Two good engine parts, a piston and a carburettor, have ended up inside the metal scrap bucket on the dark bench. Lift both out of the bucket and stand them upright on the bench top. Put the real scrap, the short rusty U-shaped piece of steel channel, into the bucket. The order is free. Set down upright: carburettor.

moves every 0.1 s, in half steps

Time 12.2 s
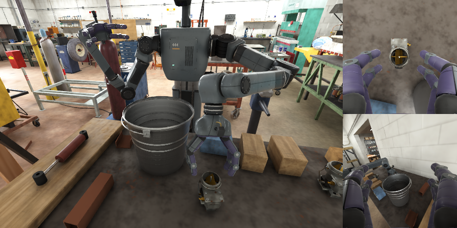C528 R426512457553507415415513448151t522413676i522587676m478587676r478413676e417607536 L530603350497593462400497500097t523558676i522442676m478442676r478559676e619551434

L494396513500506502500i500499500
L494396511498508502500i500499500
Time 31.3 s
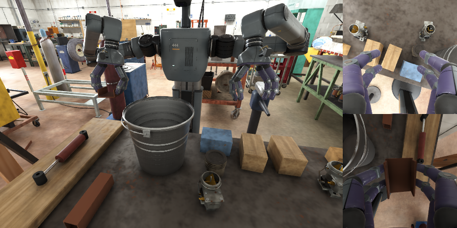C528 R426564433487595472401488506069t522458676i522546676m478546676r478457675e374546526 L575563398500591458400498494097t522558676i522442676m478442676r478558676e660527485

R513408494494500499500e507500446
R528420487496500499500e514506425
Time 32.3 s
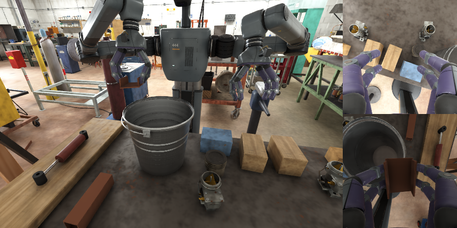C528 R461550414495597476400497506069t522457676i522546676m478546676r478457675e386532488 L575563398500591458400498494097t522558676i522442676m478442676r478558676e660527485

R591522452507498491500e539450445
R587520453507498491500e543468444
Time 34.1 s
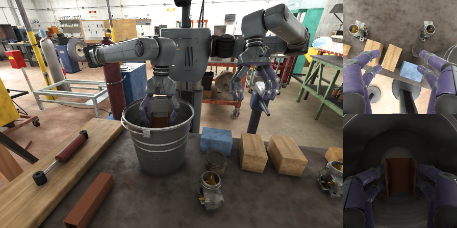C528 R486589396492599488400493505069t522457676i522546676m478546676r478457675e405535466 L575563398500591458400498494097t522558676i522442676m478442676r478558676e660527485

R504596489503502508500
R503596491501502506500
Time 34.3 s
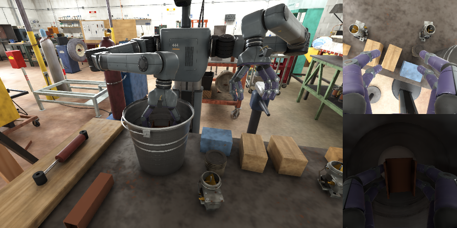C528 R486600394489599490401490506069t522457676i522546676m478546676r478457675e408538464 L575563398500591458400498494097t522558676i522442676m478442676r478558676e660527485

R501596494
R501592496
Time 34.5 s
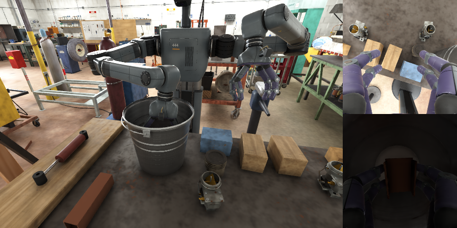C528 R486608393488599490401489506069t522457676i522546675m478546676r478457675e409542464 L575563398500591458400498494097t522558676i522442676m478442676r478558676e660527485

R500582498500500500500
R500572498
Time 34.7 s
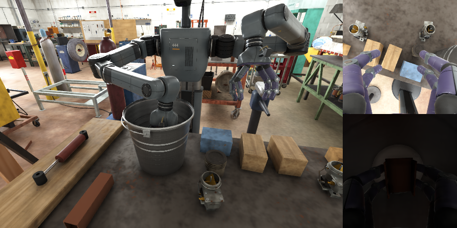C528 R486620393488599490401489506069t522457676i522546675m478546676r478457675e410546464 L575563398500591458400498494097t522558676i522442676m478442676r478558676e660527485

R502558498
R502546500
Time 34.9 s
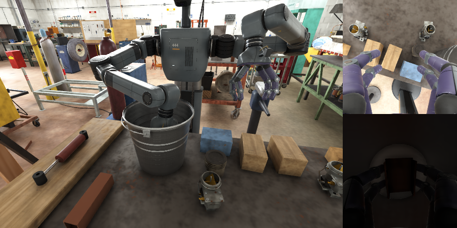C528 R486625393488599490401489506069t522457676i522546675m478546676r478457675e411549464 L575563398500591458400498494097t522558676i522442676m478442676r478558676e660527485

R500532500
R500520500
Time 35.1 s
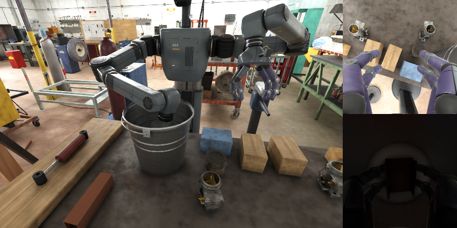C528 R486630392488599490401489506069t522457676i522546675m478546676r478457675e411551464 L575563398500591458400498494097t522558676i522442676m478442676r478558676e660527485

R500510502
hold
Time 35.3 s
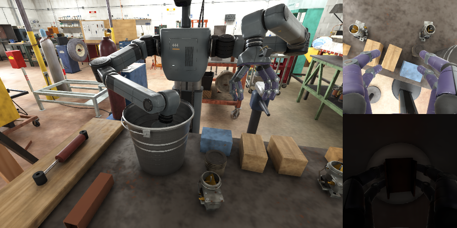C528 R486632392488599490401489506069t522457676i522546676m478546676r478457675e411551464 L575563398500591458400498494097t522558676i522442676m478442676r478558676e660527485

hold
R500500500t500521495i500466492m500466492r500532492
R500502500t500505499i500492499m500492499r500508499
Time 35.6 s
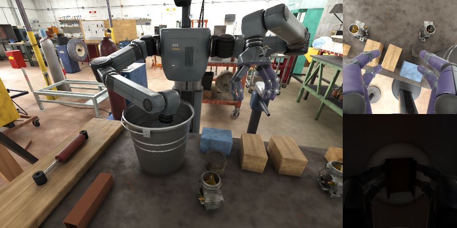C528 R486632392489599490401489506069t522457676i522546676m478546676r478457675e411551464 L575563398500591458400498494097t522558676i522442676m478442676r478558676e660527485

Rt500499500i500501500m500501500r500499500
Rt500498500i500502500m500502500r500498500
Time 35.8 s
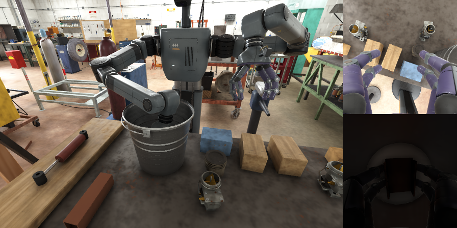C528 R486632392489599490401489506073t522455676i522548676m478548676r478455675e411552464 L575563398500591458400498494097t522558676i522442676m478442676r478558676e660527485

Rt500497500i500503500m500503500r500497500
R500498500t500494500i500504500m500504500r500495500
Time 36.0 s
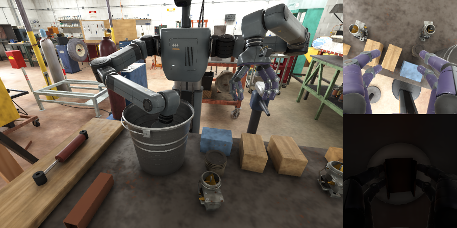C528 R486632392489599490401489506076t522454676i522549676m478549676r478454675e411552464 L575563398500591458400498494097t522558676i522442676m478442676r478558676e660527485

R500484502t500491500i500507500m500507500r500491500
R501464504t500494500i500504500m500504500r500493500
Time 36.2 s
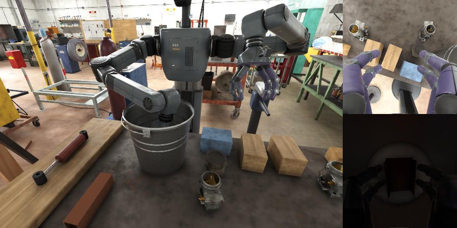C528 R486629393488599490401489506087t522448676i522554676m478553676r478448676e411551464 L575563398500591458400498494097t522558676i522442676m478442676r478558676e660527485

R499440504i500501500r500496500
R497420507
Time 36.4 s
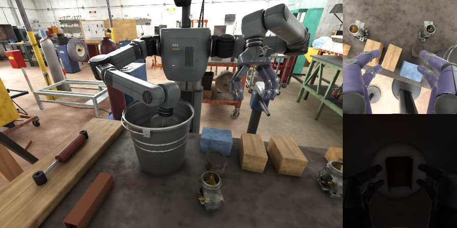C528 R486622393488599489401489506088t522447676i522554676m478554676r478446676e410549464 L575563398500591458400498494097t522558676i522442676m478442676r478558676e660527485

R497404507498500500500
R497398509498500498500
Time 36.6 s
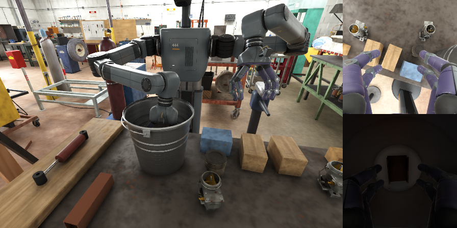C528 R486611394489599488401489506088t522447676i522554676m478554676r478446676e409545465 L575563398500591458400498494097t522558676i522442676m478442676r478558676e660527485

R498394512495500497500
R498396514493498495500
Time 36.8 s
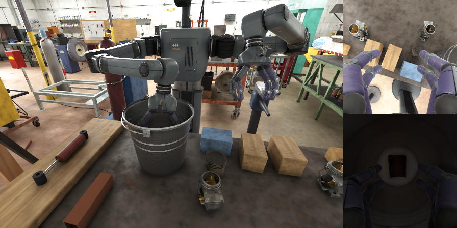C528 R486602395490599486401491506088t522447676i522554676m478554676r478446676e406540466 L575563398500591458400498494097t522558676i522442676m478442676r478558676e660527485

R499396516491498493500
R495396517489500494500
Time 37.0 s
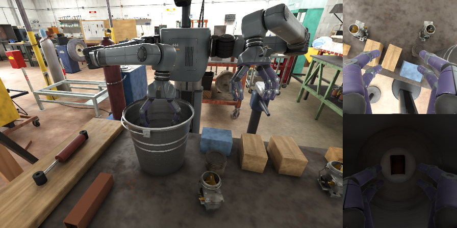C528 R486588397493598481400494505088t522447676i522554676m478554676r478446676e404537467 L575563398500591458400498494097t522558676i522442676m478442676r478558676e660527485

R497396517489500494500
R497396517488498492500
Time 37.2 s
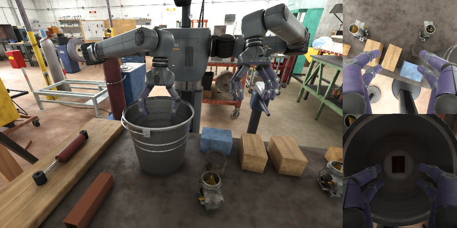C528 R486577399496597477400497505088t522447676i522554676m478554676r478446676e401533469 L575563398500591458400498494097t522558676i522442676m478442676r478558676e660527485

R493398521488498492500
R487402529488500492500
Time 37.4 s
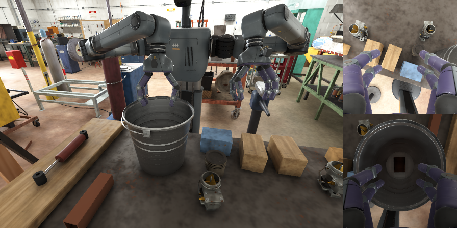C528 R485565401499596472400500505088t522447676i522554676m478554676r478446676e398530472 L575563398500591458400498494097t522558676i522442676m478442676r478558676e660527485

R477410542488500492500
R465422559489498494500
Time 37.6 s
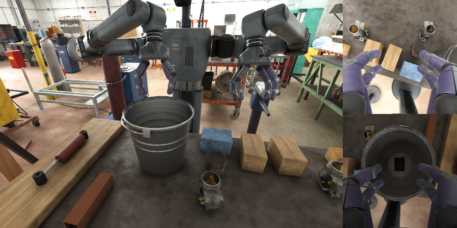C528 R482556406502594467400504504088t522447676i522554676m478554676r478446676e394527476 L576563398500591458400497494097t522558676i522442676m478442676r478558676e660527485

R455440570489498494500
R452456575491500493500
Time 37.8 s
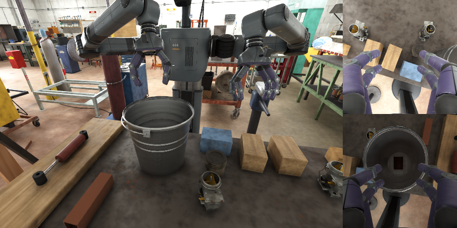C528 R477550414505593463400506503088t522447676i522554676m478554676r478446676e389526484 L575563398500591458400497494097t522558676i522442676m478442676r478558676e660527485

R455470568493500495500
R461478559495500497500
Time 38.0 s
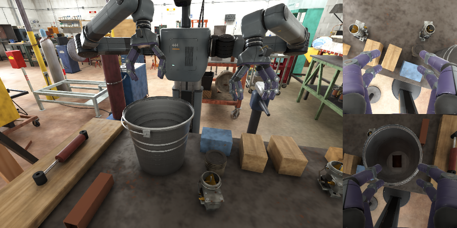C528 R472547421506591460400508503088t522447676i522554676m478554676r478446676e383526493 L575562398500591458400498494097t522558676i522442676m478442676r478558676e660527485

R471486543498500498500
R481492530498500498500
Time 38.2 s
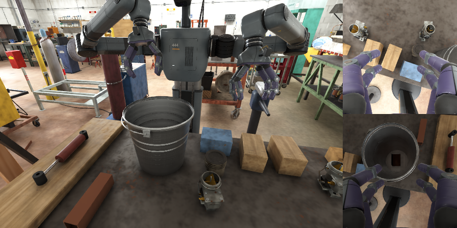C528 R470545426507591458400509503088t522447676i522554676m478554676r478446676e380526499 L575563398500591458400498494097t522558676i522442676m478442676r478558676e660527485

R490496516
hold
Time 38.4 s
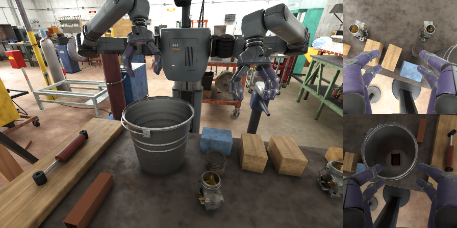C528 R469545427507590458400509503088t522447676i522554676m478554676r478446676e379526502 L575563398500591458400498494097t522558676i522442676m478442676r478558676e660527485

hold
hold
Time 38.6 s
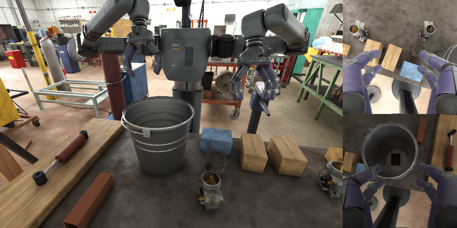C528 R469545427507590458400509503088t522447676i522554676m478554676r478446676e379526502 L575563398500591458400498494097t522558676i522442676m478442676r478558676e660527485

hold
hold
R498500500
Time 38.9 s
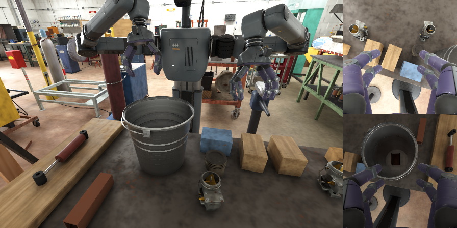C528 R469545427507591458400509503088t522447676i522554676m478554676r478446676e379526502 L575563398500591458400498494097t522558676i522442676m478442676r478558676e660527485

hold
hold
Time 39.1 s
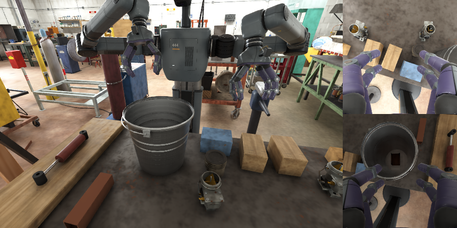C528 R469545427507591458400509503088t522447676i522554676m478554676r478446676e379526502 L575563398500591458400498494097t522558676i522442676m478442676r478558676e660527485

hold
hold
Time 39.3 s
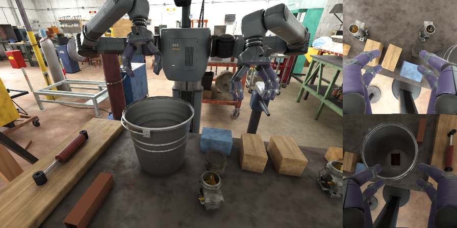C528 R469545427507591458400509503088t522447676i522554676m478554676r478446676e379526502 L575563398500591458400498494097t522558676i522442676m478442676r478558676e660527485

hold
hold
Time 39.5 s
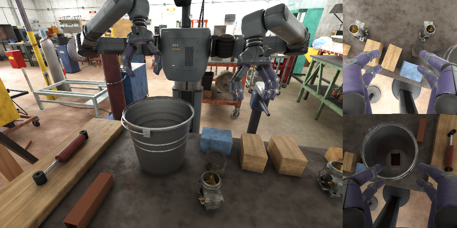C528 R469545427507591458400509503088t522447676i522554676m478554676r478446676e379526502 L575563398500591458400498494097t522558676i522442676m478442676r478558676e660527485

hold
hold
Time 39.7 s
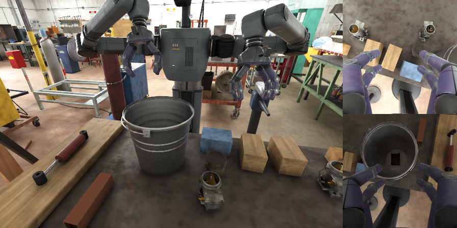C528 R469545427507591458400509503088t522447676i522554676m478554676r478446676e379526502 L575563398500591458400498494097t522558676i522442676m478442676r478558676e660527485

done
